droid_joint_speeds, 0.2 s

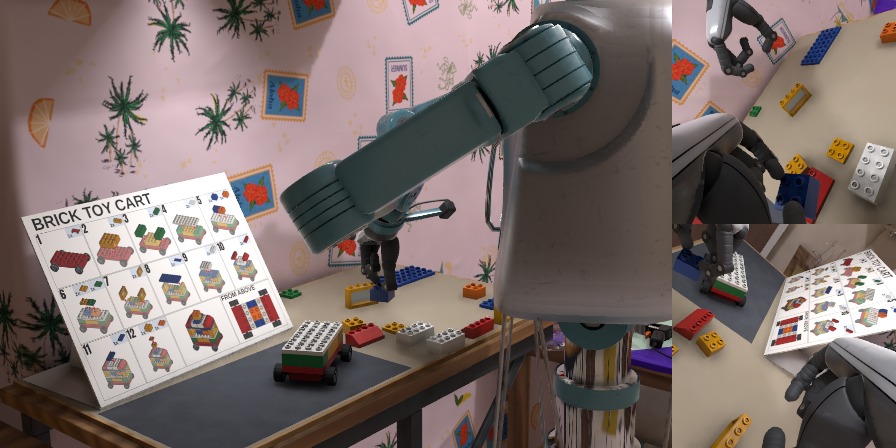R joints 71 57 -89 102 86 -39 -19, 460 -201 135, 0 0 -100, 50 87 0, 17, tips 17 24 107, 17 70 107, 6 43 74. L joints 61 30 -93 121 27 -65 54, 348 1 111, -1 0 -100, -70 71 1, 15, tips 17 -26 107, 17 -67 108, 6 -45 63. Torso joints 382. Base. Camera -195 1429 585, 39 -89 -23, -92 -39 -2

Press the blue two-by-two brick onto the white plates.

[0.00, 0.00, 0.00, 0.00, 0.00, 0.00, 0.00, 0.81, 0.000, 0.000, 0.000, 0.000, 0.000, 0.000, 0.000, 0.000, 0.000, 0.13, 0.67, 0.09, 0.02, 0.26, 0.40, -0.18, 1.00, 0.000, 0.000, 0.000, 0.000, 0.000, 0.000, 0.000, 0.000, 0.000, -0.002, 0.000, 0.000, 0.00]
